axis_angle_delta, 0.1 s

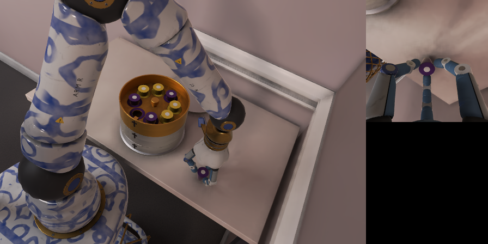R 326 -227 39, 0 -1 -100, 27 -96 1, 33, tips 0 -24 146, 21 12 147, -21 12 147. Base. Camera -44 -277 664, 60 23 -77, 51 -85 14

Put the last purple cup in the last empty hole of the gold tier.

position: 0.0 0.0 0.0; gripper: 2.7; thumb: 0.0 0.3 0.0; index: -0.3 -0.2 -0.1; middle: 0.3 -0.2 -0.1
base: 0.0 0.0 0.0
